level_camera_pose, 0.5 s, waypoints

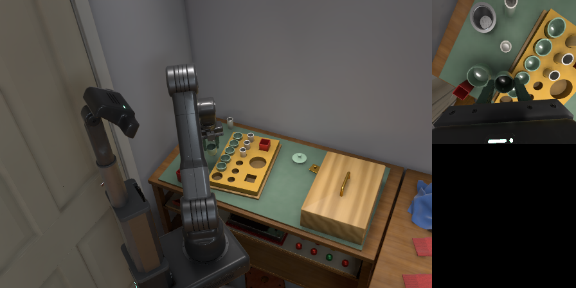R -138 1312 1462, -2 100 7, 98 0 20, 43. Base. Camera 1445, -6 66 75, 100 9 0
R465828616498600507598500520043 B500500500

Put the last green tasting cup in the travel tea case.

R470831590499600506599500515037
